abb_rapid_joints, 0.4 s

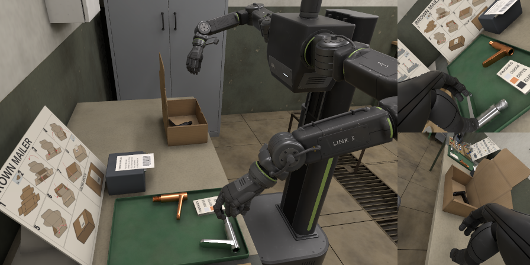R joints 68 101 -80 116 121 -54 -58, 364 -379 961, 0 1 -100, 50 86 0, 32, tips 12 17 104, 18 62 105, 4 61 105, -11 62 102, -24 63 92. L joints 77 97 -99 107 73 -32 19, 430 481 894, 0 0 -100, -100 1 0, 38, tips 12 -14 105, 20 -65 106, 5 -64 105, -8 -34 55, -18 -32 50. Torso joints 723. Base. Camera 607 941 1398, -16 -85 -51, -98 18 2
T_ROB_R: MoveAbsJ [68.0,101.2,-80.0,115.9,120.6,-53.9,-58.2], vmax, fine, tool0;
T_ROB_R: g_MoveTo 31.5;
T_ROB_R: Set_thumb [12.1,17.3,104.1];
T_ROB_R: Set_index [17.7,61.6,105.2];
T_ROB_R: Set_middle [3.5,61.3,105.1];
T_ROB_R: Set_ring [-10.7,62.0,101.9];
T_ROB_R: Set_little [-23.5,63.3,91.6];
T_ROB_L: MoveAbsJ [76.9,96.8,-99.2,107.1,72.5,-32.3,18.9], vmax, fine, tool0;
T_ROB_L: g_MoveTo 37.8;
T_ROB_L: Set_thumb [12.3,-14.0,104.5];
T_ROB_L: Set_index [20.0,-64.5,105.7];
T_ROB_L: Set_middle [5.2,-64.2,104.9];
T_ROB_L: Set_ring [-8.1,-33.8,55.3];
T_ROB_L: Set_little [-17.6,-32.5,49.7];
Set_torso [723.2];
Set_base [0.0,0.0,0.0];

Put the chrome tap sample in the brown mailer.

T_ROB_R: g_MoveTo 31.0;
T_ROB_R: Set_thumb [12.3,18.0,104.1];
T_ROB_R: Set_index [17.0,61.1,104.7];
T_ROB_R: Set_middle [3.5,61.0,104.8];
T_ROB_R: Set_little [-23.4,63.2,91.7];
T_ROB_L: MoveAbsJ [74.5,94.4,-101.8,104.2,69.9,-27.4,21.2], vmax, fine, tool0;
T_ROB_L: g_MoveTo 37.7;
T_ROB_L: Set_thumb [12.4,-14.1,104.5];
T_ROB_L: Set_index [20.0,-64.4,104.9];
T_ROB_L: Set_ring [-8.1,-33.7,55.6];
T_ROB_L: Set_little [-17.4,-32.5,49.9];
Set_base [-0.1,-0.1,0.0];
